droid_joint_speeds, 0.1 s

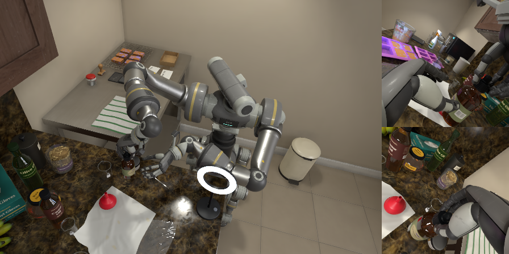R joints -6 132 42 103 95 -106 126, 597 -358 214, 0 0 -100, -2 -100 0, 21, tips 12 22 104, 18 55 106, 3 56 106, -10 50 103, -23 51 92. L joints 103 -3 -85 106 1 -73 158, 580 -292 172, 27 -94 -21, -96 -26 -4, 48, tips 13 -15 106, 17 -72 108, 3 -78 105, -10 -83 102, -23 -82 89. Torso joints 158. Camera 1154 -46 969, -72 -11 -68, -23 97 10

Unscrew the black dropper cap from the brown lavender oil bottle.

[0.00, 0.00, 0.00, 0.00, 0.00, 0.00, 0.00, 0.92, 0.000, 0.000, 0.000, 0.000, 0.000, 0.000, 0.000, 0.000, 0.000, 0.000, 0.000, 0.000, 0.000, 0.000, 0.000, 0.00, 0.00, 0.00, 0.00, 0.00, 0.00, 0.00, 0.15, -0.006, 0.179, 0.009, -0.001, -0.080, -0.011, 0.000, -0.046, 0.000, 0.000, 0.000, 0.000, 0.000, 0.000, 0.000, 0.000]
